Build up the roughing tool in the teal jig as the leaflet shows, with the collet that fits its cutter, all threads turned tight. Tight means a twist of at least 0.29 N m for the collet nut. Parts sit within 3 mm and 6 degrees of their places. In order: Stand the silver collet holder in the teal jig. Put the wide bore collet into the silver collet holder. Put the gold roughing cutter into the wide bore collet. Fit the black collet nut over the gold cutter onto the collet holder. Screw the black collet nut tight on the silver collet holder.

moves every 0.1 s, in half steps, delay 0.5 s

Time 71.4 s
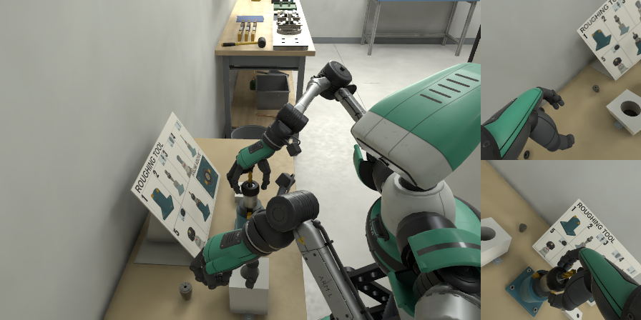C534 R505653441500600501402501479057t515511625i523582625m506582625r490540566l479539559e571609521 L493635354500600500598500479061t515491624i524416625m507415625r490460566l479461559e557634290

R500500500500510500500t500508500i500492500m500492500
R501500499499524499500t500511500i501488500m500488500
R501500499499558499500t500511500i500488500m500488500e486458468
R501500501499592499500t501501500i500499500m500499500
R503500500500610500500t503509498i499497499m500497498r500501499l500500499
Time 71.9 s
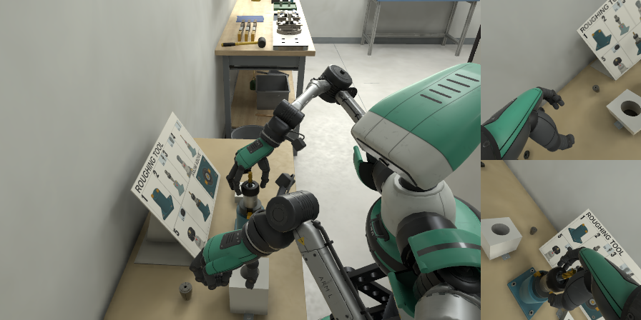C534 R505653441499600500405499468057t515511625i523582625m506582625r490540566l479539559e572612523 L493635354500600499598500479061t515491624i524416625m507415625r490460566l479461559e557634290

R503500500500614500500t503516497i499494498m500495497r500500497l501500497e457432406
R501500501500616500500t503518496i499492498m500492497
R501500501499616499500t503518497i499490499m500490498r500500497l501501497e458456399
R501500501500616497500i499490499r500500497l501501498
R500500503501614499500l500500498
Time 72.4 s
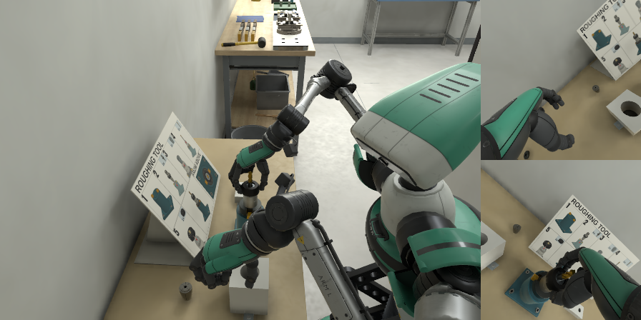C534 R504653441500600499400500507044t514516625i524575626m506575626r490540566l479539559e569605516 L493635354500600499598500479061t515491624i524416625m507415625r490460566l479461559e557633290

R500500503501614499500m499492498r500500497l500500498e467494422
R501500501499614499500e481490424
R501500501499616499500t502520496i498492498r500501497l500501498
R500500503499616499500e478512462
R500502506499614499500
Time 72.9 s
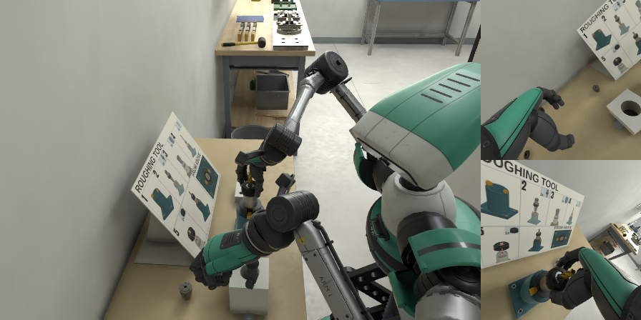C534 R505653442500600499456501590043t515517624i524575626m507574625r490540562l479540555e558592493 L493635354500600499598500479061t515491624i524416625m507415625r490460566l479461559e557633290

R502500504499614499500t503520496r500501498l500501499
R502500504499614499500
R502500504499614499500
R500500506497616500500t505520496i500493499m501494498r500502499e504516559
R500500506497608500500e510520576
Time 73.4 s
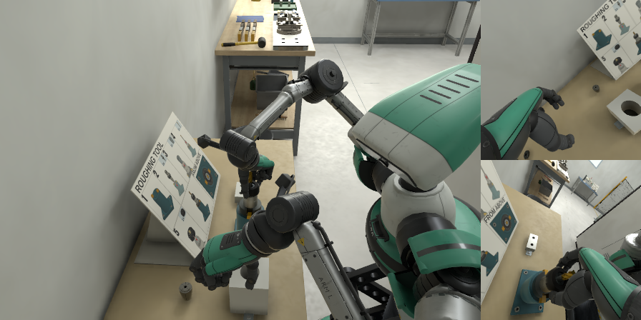C534 R505653442500600500555500583043t514516625i523574625m506573625r490541558l478541552e551592476 L493635354500600500598500480061t515491624i524416625m507415625r490460566l479461559e557634290

R502498507497570500500
R502500507499528499500
R502500504
Rt507520497i499492499m500492498
R501500501
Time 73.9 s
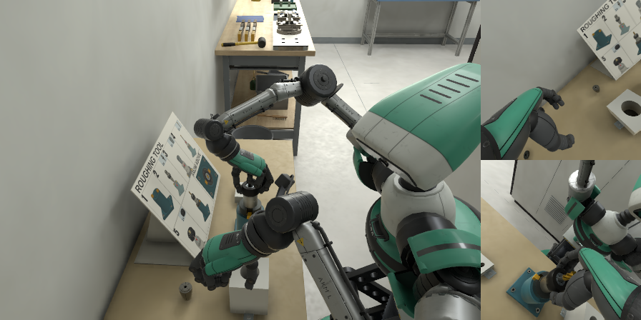C534 R505653441500600501600500496043t513516624i523573625m506573625r490542556l478542551e549596482 L493635354500600500598500479061t515491624i524416625m507415625r490460566l479461559e557634290

hold
hold
hold
R503500506500492500500t505517498i499493499m500493499
R503500508500476500500t502507499i499497499m500497499
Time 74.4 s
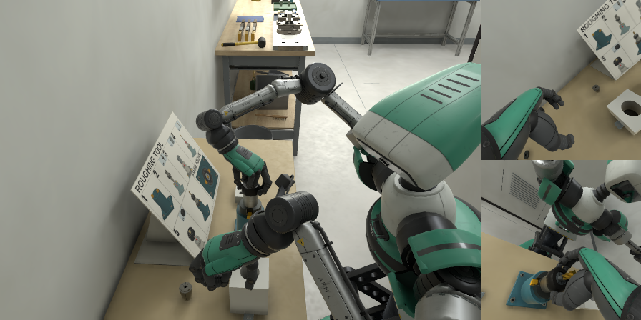C534 R505653441501600500594499465043t513516624i524574625m506574625r490543556l478542551e550598488 L493635354500600500598500479061t515491624i524416625m507415625r490460566l479461559e557633290

R502500507501442501500t499500500i500501500m500501500
R503500506501410501500t499499500
R501500501500394500500t499499500i501503500m500501500e494484448
R501500499500392500500t499499500i500503500m500502500e513462440
R503498497501390501500t499497500i500505500m500505500e522462457
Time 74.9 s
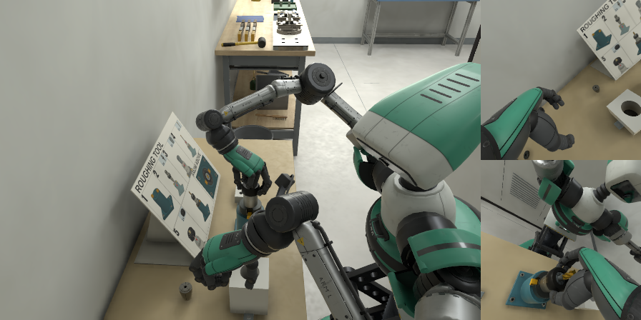C534 R505653441501600500594499467043t515516624i524574625m506574625r490543556l478542551e550598488 L493635354500600500598500479061t515491624i524416625m507415625r490460566l479461559e557633290

R503498500503390500500t500496500i500506500m500506500r500499502l500499504
R500498500503390500500r500498506l500499503e520480508
R499498501500390500500t501500500r500498504l501498506
R500498500500390500500m500501500r500498506e529482536
R500500500501390501500r500499505l500500503
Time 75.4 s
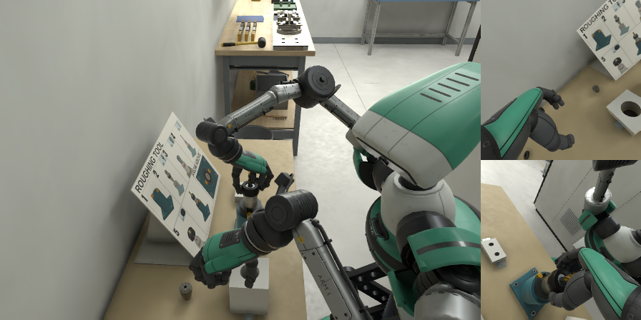C534 R505654442500600500591500541049t514513625i524577625m506576625r490543556l478542551e548595478 L493635354500600499598500479061t515491624i524416625m507415625r490460566l479461559e557633290

R499498499501392501500t500501500l500500502
R499498499501392501500e537500571
R500498500501392501500r500500501
R501498499501392501500e532536594
R501500499500392500500l500500501
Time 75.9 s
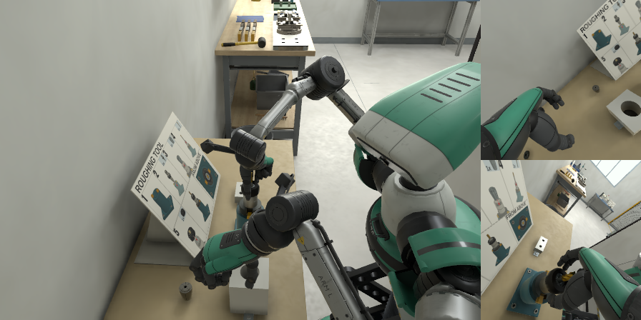C534 R505654442500600499515500599058t515510625i524583625m506582625r490541561l479539557e554590481 L493635354500600499598500479061t515491624i524416625m507415625r490460566l479461559e557633290

R500500500500392500500
R499498501500392500500
R501500501500392500500
R500500500500392500500
R500502500500400500500
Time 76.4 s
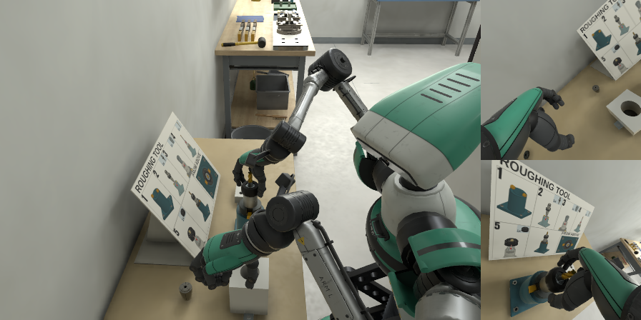C534 R505653442500600500425500566057t515510625i524583625m506582625r490540566l479539559e563593500 L493635354500600500598500479061t515491624i524416625m507415625r490460566l479461559e557633290

R499500501497436500500e512534522
hold
hold
R501500499
hold
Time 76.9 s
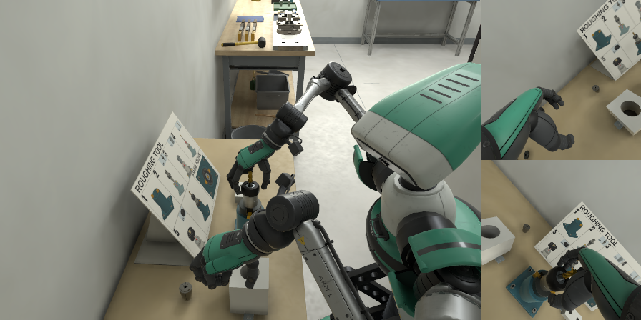C534 R505653441500600501404500472057t515511625i524583625m506582625r490540566l478539560e572611522 L493635354500600500598500479061t515491624i524416625m507415625r490460566l479461559e557634290

R500500500500500500500
R500500500500504500500t500505500i500494500m500495500
R500500500500512500500t500511500i500489500m500489500
R500500500500536500500t500511500i500488500m500488500
R501500501499566499500t500511500i500495500m500488500
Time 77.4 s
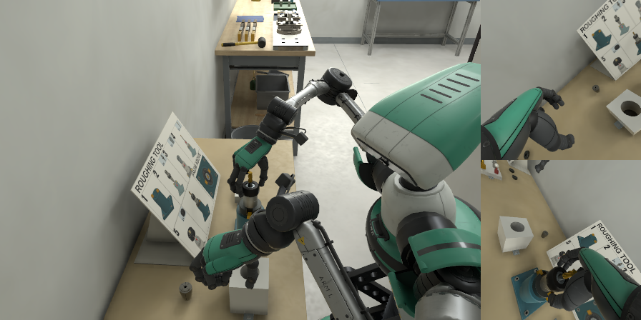C534 R505653441500600500415500447057t515511625i524583625m506582625r490540566l478539560e573615524 L493635354500600500598500479061t515491624i524416625m507415625r490460566l479461559e557633290

R503500500499588499500t502511498i499495499m500496498r500500499l501500499e482446461
R503500500500596500500t503524494i498489497m499490495r500500497l501500497
R501500501500596500500t504534489i497483496m499485493
R500500500500596500500t504533490r500500497l501500497e463440423
R500500500500596500500t504534490i498480496m500482495r500500497l500500498
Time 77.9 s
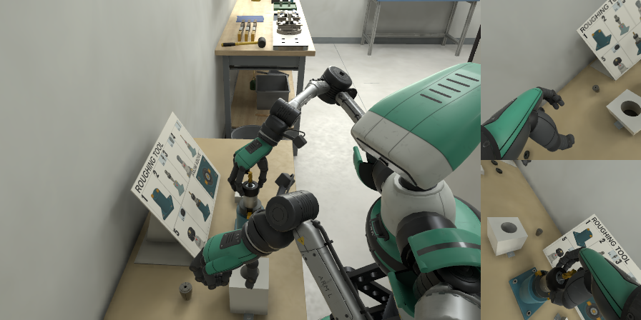C534 R505653441500600500407500463044t514516625i525575626m506575626r490540566l478539560e573614524 L493635354500600499598500479061t515491624i524416625m507415625r490460566l479461559e557634290

R500500503500596500500m500483495l500500498
R500500503500596497500t504534489r500500497l500500498e464468416
R501500501500596497500
R501500501501588499500t504536489i497482496r500501497l500501498
R500500503501572499500
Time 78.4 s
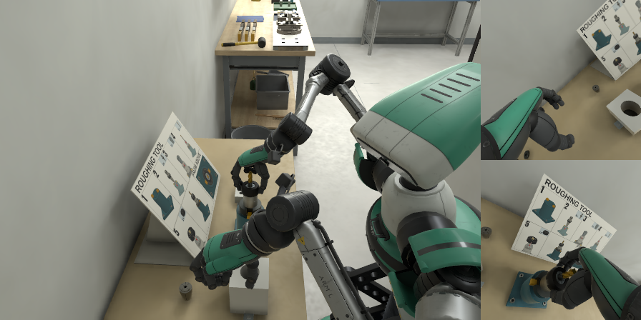C534 R505654442500600499411500546042t515518624i524575625m506575625r491540562l479539556e566599510 L493635354500600499598500479061t515491624i524416625m507415625r490460566l479461559e557633290

R500500503500560500500e483498459
R502502504499556499500t505536489i498483496r499501499l500501498e495488459
R502500504499556499500e498486459
R502500504499556499500
R502502504499556499500m500485495r500501499l500501499
